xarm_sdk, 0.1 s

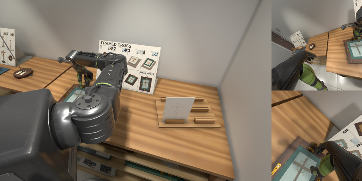R 596 -155 54, -28 18 -94, 80 -50 -33, 46, tips 15 16 124, 24 77 125, 7 77 125, -10 40 66, -21 40 59. L 447 172 313, 0 0 -100, -100 0 0, 96, tips 15 12 123, 21 -106 124, 4 -106 125, -13 -107 122, -28 -104 102. Base. Camera -202 -248 630, 72 -24 -65, -31 -95 0
right.set_servo_cartesian([595.8, -155.5, 53.6, -160.7, -0.2, 58.2])
right.set_gripper_position(410)
right.move_thumb(15.1, 15.9, 124.0)
right.move_index(23.8, 77.2, 125.5)
right.move_middle(6.7, 77.2, 124.9)
right.move_ring(-9.6, 40.2, 65.8)
right.move_little(-21.0, 39.6, 59.4)
left.set_servo_cartesian([446.8, 171.5, 312.6, 179.8, 0.0, -89.9])
left.set_gripper_position(850)
left.move_thumb(15.1, 12.0, 123.1)
left.move_index(21.1, -105.7, 124.2)
left.move_middle(4.0, -106.2, 125.3)
left.move_ring(-12.5, -106.9, 121.5)
left.move_little(-28.1, -104.4, 102.2)
base.move(0.0, 0.0, 0.0)

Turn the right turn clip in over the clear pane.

right.set_servo_cartesian([593.8, -154.0, 79.4, -163.2, -0.4, 58.2])
right.set_gripper_position(408)
right.move_thumb(15.2, 16.0, 124.0)
right.move_index(23.5, 77.2, 125.2)
right.move_middle(6.7, 77.0, 124.8)
right.move_ring(-9.7, 40.6, 65.3)
right.move_little(-21.2, 39.8, 59.3)
left.set_servo_cartesian([446.9, 171.6, 312.5, 179.8, -0.1, -89.9])
base.move(-0.2, 0.0, 0.0)
